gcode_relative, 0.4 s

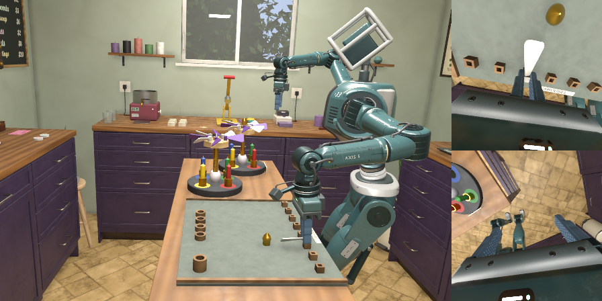R 383 -291 1139, 0 0 -100, 0 -100 0, 110. L 187 653 918, -9 -3 -100, 30 -95 0, 12. Base. Camera 189 1582 1368, 23 -94 -24, -97 -24 4

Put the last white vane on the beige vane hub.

T2 G91 G1 X1.1 Y-0.3 Z16.9 A0.0 B0.0 C0.0 S0.5
